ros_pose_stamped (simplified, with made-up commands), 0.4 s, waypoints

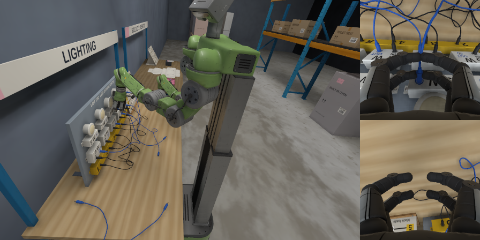R 270 -485 919, 0 0 -100, 18 98 0, 22, tips 18 -19 131, 18 19 131, -18 19 131, -18 -20 131. L 526 -183 1039, 13 0 -99, 0 100 0, 0, tips 19 6 130, 18 -5 130, -18 -11 130, -18 11 129. Base. Camera 189 811 1636, -6 -84 -54, -100 1 10
right_pose: {position: {x: 0.2700, y: -0.4850, z: 0.9187}, orientation: {x: 0.090, y: 0.996, z: 0.002, w: 0.002}}
right_gripper: {position: 0.0224}
right_thumb: {thumb_x: 0.0184, thumb_y: -0.0192, thumb_z: 0.1308}
right_index: {index_x: 0.0184, index_y: 0.0192, index_z: 0.1307}
right_middle: {middle_x: -0.0184, middle_y: 0.0189, middle_z: 0.1309}
right_ring: {ring_x: -0.0184, ring_y: -0.0196, ring_z: 0.1307}
left_pose: {position: {x: 0.5259, y: -0.1831, z: 1.0388}, orientation: {x: -0.002, y: 0.998, z: 0.002, w: 0.066}}
left_gripper: {position: 0.0000}
left_thumb: {thumb_x: 0.0188, thumb_y: 0.0064, thumb_z: 0.1299}
left_index: {index_x: 0.0184, index_y: -0.0054, index_z: 0.1298}
left_middle: {middle_x: -0.0184, middle_y: -0.0114, middle_z: 0.1295}
left_ring: {ring_x: -0.0184, ring_y: 0.0107, ring_z: 0.1294}
base: {forward: 0.0000, left: 0.0000, turn_left: 0.000}

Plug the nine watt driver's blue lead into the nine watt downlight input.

right_pose: {position: {x: 0.2711, y: -0.4850, z: 0.9182}, orientation: {x: 0.090, y: 0.996, z: 0.001, w: 0.001}}
right_gripper: {position: 0.0223}
right_thumb: {thumb_x: 0.0184, thumb_y: -0.0195, thumb_z: 0.1306}
right_index: {index_x: 0.0184, index_y: 0.0194, index_z: 0.1307}
right_middle: {middle_x: -0.0184, middle_y: 0.0195, middle_z: 0.1308}
right_ring: {ring_x: -0.0184, ring_y: -0.0195, ring_z: 0.1309}
left_pose: {position: {x: 0.5298, y: -0.1835, z: 1.0406}, orientation: {x: -0.004, y: 0.998, z: 0.000, w: 0.069}}
left_thumb: {thumb_x: 0.0186, thumb_y: -0.0074, thumb_z: 0.1198}
left_index: {index_x: 0.0184, index_y: 0.0160, index_z: 0.1138}
left_middle: {middle_x: -0.0184, middle_y: 0.0094, middle_z: 0.1156}
left_ring: {ring_x: -0.0184, ring_y: -0.0096, ring_z: 0.1155}
